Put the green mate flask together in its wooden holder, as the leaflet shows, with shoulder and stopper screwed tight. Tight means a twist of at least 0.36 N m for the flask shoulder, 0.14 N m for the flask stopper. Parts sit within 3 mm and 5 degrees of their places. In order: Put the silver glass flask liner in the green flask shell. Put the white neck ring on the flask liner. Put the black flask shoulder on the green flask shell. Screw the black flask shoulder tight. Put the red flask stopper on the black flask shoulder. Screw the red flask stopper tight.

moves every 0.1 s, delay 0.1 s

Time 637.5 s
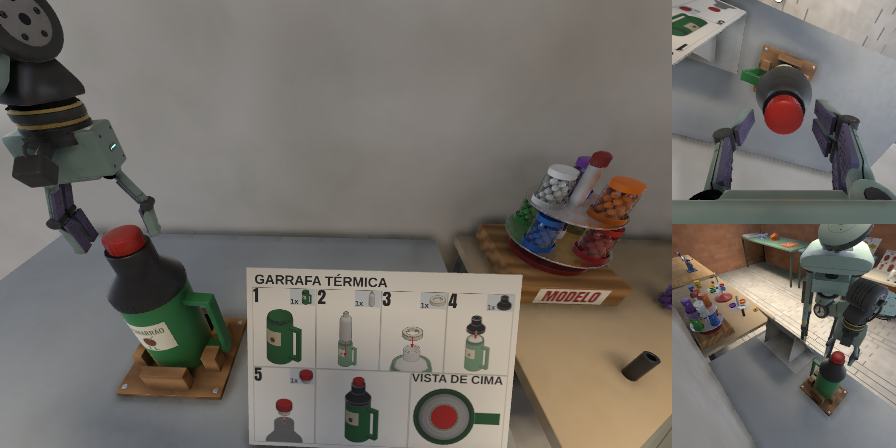C535 R423559330500600500404500471075e413540250

R519480495506492503500e509482487
R532487491513486507500
R544493488521481510500e505492460
R550497487529478510500e499506460
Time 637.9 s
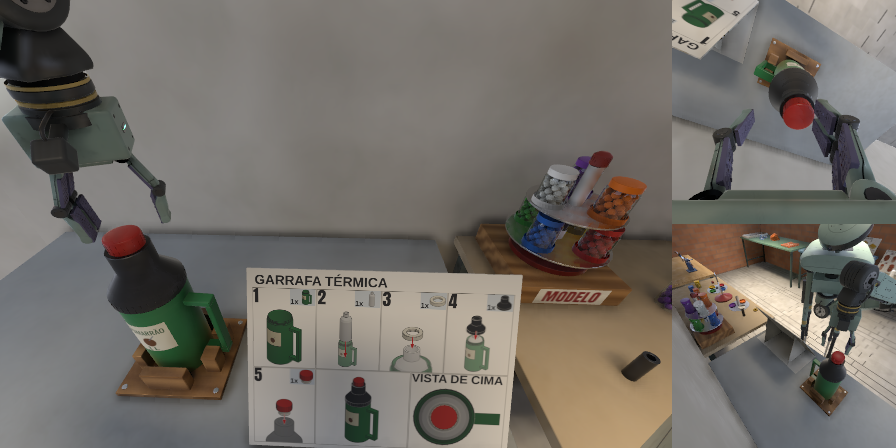C535 R435553327489598516411497455075e416533240

R547499488530480507500e497511465
R541501489525485502500e493515481
R532501492517491499500e492514496
R522501495510496497500
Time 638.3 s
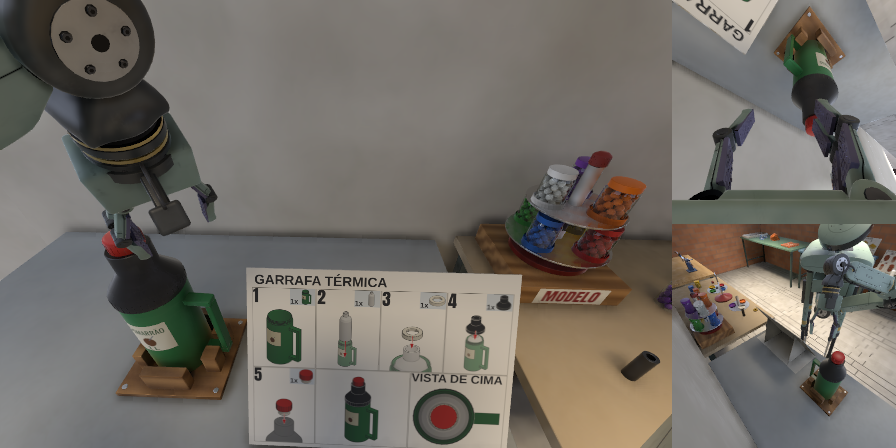C535 R452553322476586545423512437075e414538232

R512501497
R508501498501500498500
R505500499
hold
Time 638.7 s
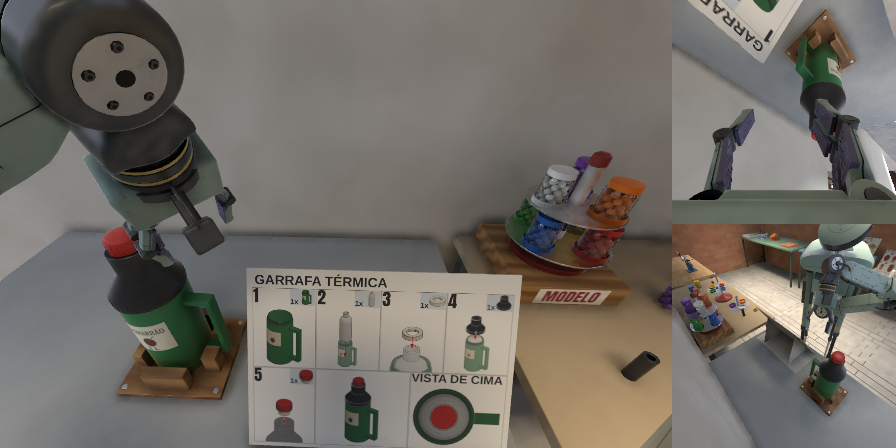C535 R456553321477585548424516437075e414539232

R500500500
hold
hold
hold
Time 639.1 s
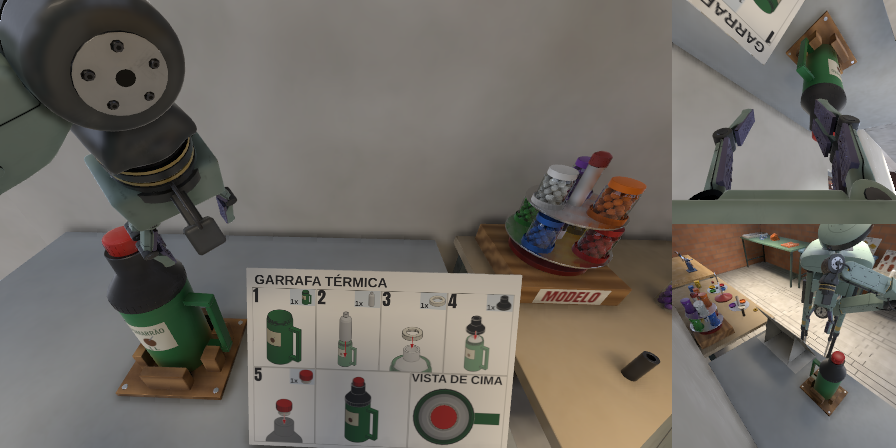C535 R456553321478585548424516437075e414539232

hold
hold
hold
hold
